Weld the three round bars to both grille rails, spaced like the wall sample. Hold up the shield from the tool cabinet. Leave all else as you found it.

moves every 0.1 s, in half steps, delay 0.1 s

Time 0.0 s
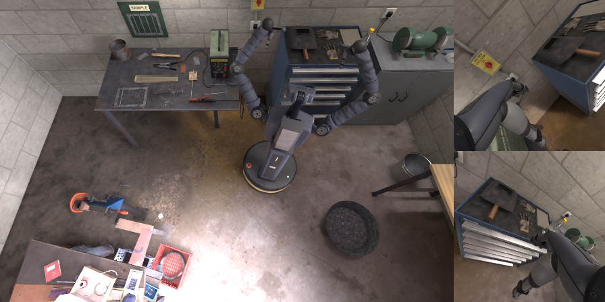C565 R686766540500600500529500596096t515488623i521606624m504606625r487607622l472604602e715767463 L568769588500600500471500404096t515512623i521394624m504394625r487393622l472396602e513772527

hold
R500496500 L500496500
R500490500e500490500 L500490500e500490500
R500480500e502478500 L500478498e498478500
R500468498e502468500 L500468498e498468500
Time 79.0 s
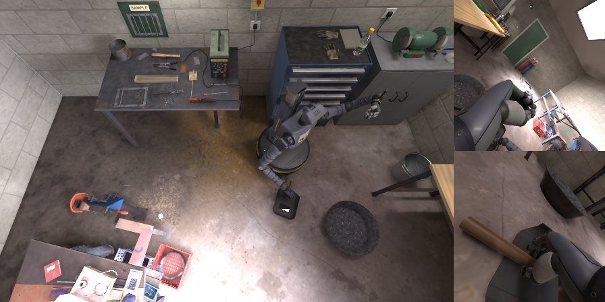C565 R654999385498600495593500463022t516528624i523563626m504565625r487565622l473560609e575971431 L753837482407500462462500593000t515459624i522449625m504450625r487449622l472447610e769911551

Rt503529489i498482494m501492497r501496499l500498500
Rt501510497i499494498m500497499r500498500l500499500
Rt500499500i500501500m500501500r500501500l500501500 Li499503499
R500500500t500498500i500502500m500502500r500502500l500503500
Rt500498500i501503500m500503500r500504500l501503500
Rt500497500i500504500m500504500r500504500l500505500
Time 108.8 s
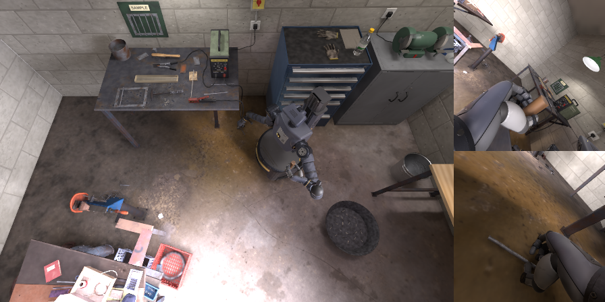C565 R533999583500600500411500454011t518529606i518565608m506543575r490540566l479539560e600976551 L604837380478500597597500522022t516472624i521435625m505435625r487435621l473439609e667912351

R500520500
R500512500
hold
hold
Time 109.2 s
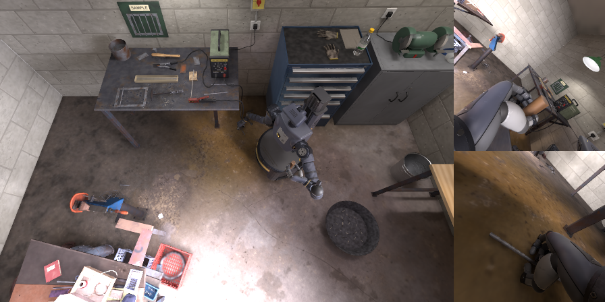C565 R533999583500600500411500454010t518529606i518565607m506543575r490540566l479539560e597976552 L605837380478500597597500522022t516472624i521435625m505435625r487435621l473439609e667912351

Rt500504500i500496500
Rt499505500
Ri500495500
Rt500503500i501495501
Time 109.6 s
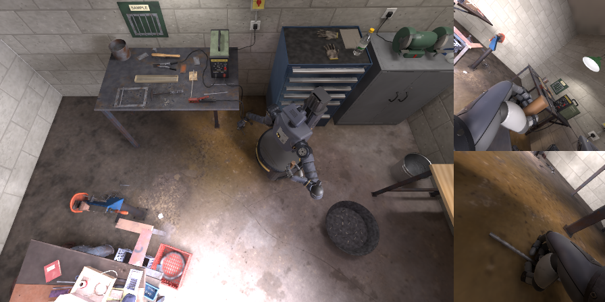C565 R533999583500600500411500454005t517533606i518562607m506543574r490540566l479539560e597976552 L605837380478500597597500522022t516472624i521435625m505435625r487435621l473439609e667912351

hold
Rt500502500i500495500
Rt500502500i500495500
Rt500502500i500495500
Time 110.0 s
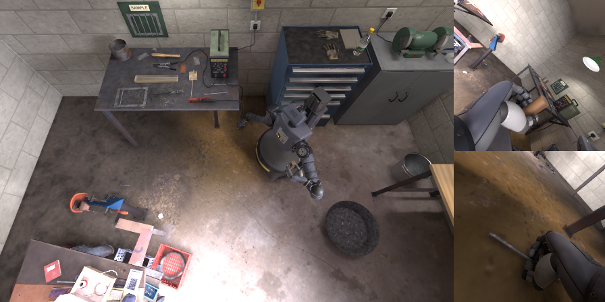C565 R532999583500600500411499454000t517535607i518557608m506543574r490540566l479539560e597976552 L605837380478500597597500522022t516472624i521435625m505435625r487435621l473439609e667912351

R504504501t500502500i501495500
Rt500498499i500499499
Rt501502498i501496498m500500499r500500499l500500499
Rm500500497r500500497l500500498
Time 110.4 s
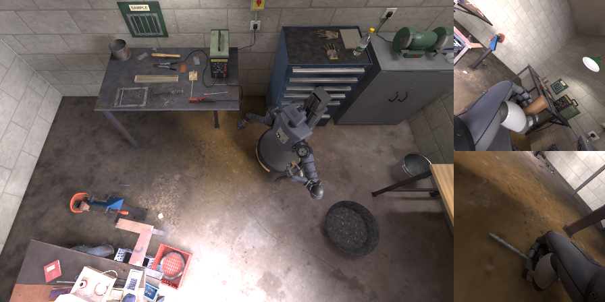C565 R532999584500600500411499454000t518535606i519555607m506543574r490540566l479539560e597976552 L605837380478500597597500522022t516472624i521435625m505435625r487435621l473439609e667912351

Rt500503499l500500497
Rt500503499m500500497r500500497
Rl500501498
Ri500496499
Rm500500499
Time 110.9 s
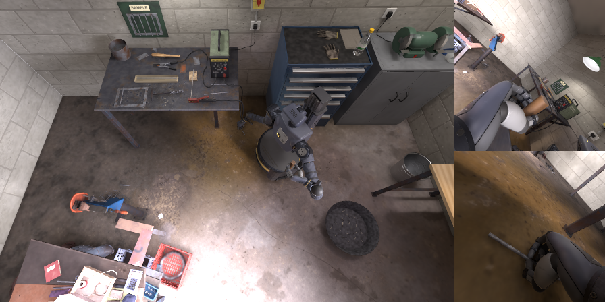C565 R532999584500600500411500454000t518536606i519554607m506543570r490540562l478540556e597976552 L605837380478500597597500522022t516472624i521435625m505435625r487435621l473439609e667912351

hold
R502498500
R502490500t500505498i501495498m500500499r500501499l501500499
R502484500t500506498i501494497
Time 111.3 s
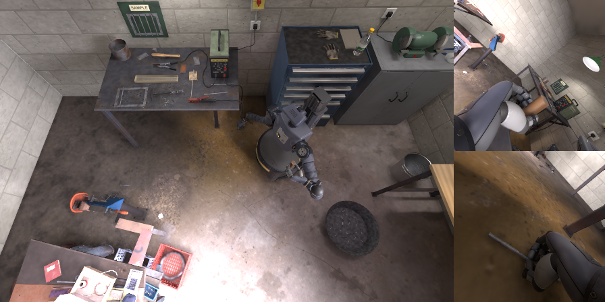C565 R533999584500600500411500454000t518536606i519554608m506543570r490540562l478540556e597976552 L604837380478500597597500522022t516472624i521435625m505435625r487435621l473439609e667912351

R500480500t500507497i501494496m500500498r500501498
R500472500t501507497i502493496l500500499
R500462500t501508496i502492495m500501498r499500498
R500456500
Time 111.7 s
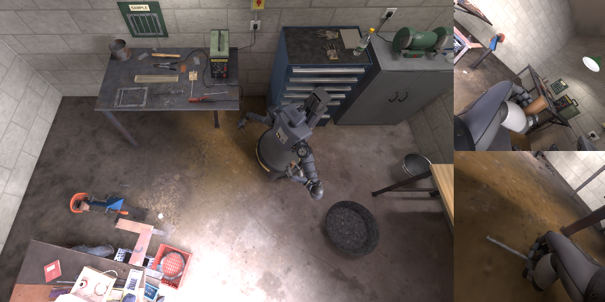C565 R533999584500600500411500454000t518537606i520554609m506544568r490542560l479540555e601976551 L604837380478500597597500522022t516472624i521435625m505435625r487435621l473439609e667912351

R500454500t501509496i501490494m500500498r500501498l500501499e521500489
R502452500
R500452500t501510495i502489493l500501498
R500456500t501511494m500501499r500500499
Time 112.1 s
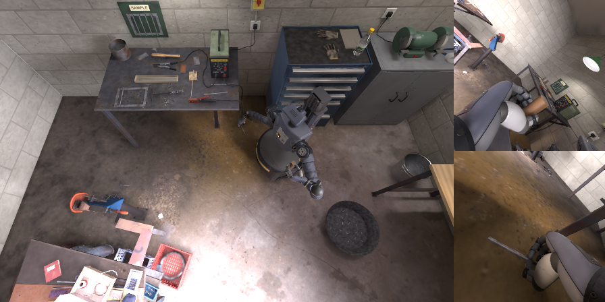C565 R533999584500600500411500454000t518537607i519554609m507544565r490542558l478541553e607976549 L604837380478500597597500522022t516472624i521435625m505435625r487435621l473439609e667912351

R500462500
R498476500t502512493i503488492m500501498r499501499l500500499
hold
R500500500
